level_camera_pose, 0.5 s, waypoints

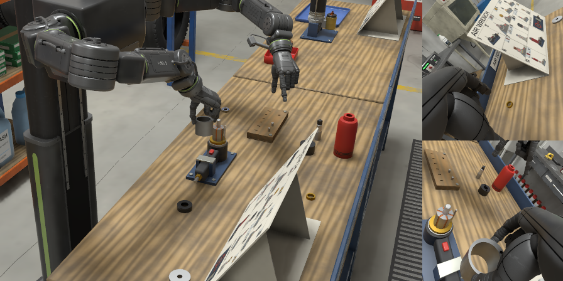R 11 727 1411, -6 99 12, 96 2 30, 28, tips 12 11 105, 13 65 105, 6 38 53, -9 36 47, -19 35 43. L 217 698 1528, -2 99 -17, -23 16 96, 55, tips 13 7 104, 12 -85 105, 5 -36 62, -8 -34 55, -18 -32 50. Base. Camera 920, 2 49 87, 100 -4 0
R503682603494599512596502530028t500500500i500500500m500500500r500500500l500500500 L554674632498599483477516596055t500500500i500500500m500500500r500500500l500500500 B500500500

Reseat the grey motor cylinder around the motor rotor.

R513687630491598520592500539013t501520497i502480496r500499500 Lm500500499l501500499
